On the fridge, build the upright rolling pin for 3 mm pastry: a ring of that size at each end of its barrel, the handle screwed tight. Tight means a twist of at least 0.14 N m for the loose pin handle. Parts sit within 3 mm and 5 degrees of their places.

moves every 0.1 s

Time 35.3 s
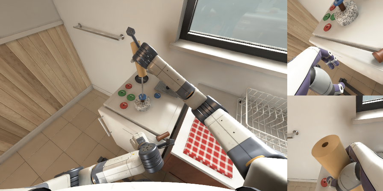C550 R485588389444568548566501575015t515522624i522553626m504552624r488559621l472590609e559596311 L494660299500600500544500410042t515481624i524424625m506424625r490460566l479461559e428636256 E500549

R500503500 Lt500501500
R501503499
R501502498 Lr500500499
hold
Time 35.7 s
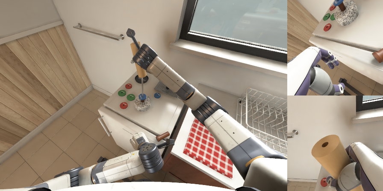C550 R485589389444568548566501576015t515522624i522553626m504552624r488559621l472590609e559596310 L494660299500600500544500410044t515483624i524424625m506424625r490460567l479461560e428636256 E500549

hold
hold
R503501498502500503500
R506502495505500507500
R509503492508500511500
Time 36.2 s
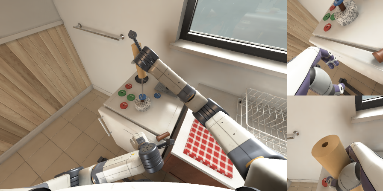C550 R486590388441564550566501576015t515522624i522553626m504552624r488559621l472590609e561599308 L495660299500600500544500410044t515483624i524424625m506424625r490460566l479461560e429636256 E500549

R511503491510501512500e520521482
R509508492508501510500e517519483
R505514495505500507500e512516485
R501523498e507515487
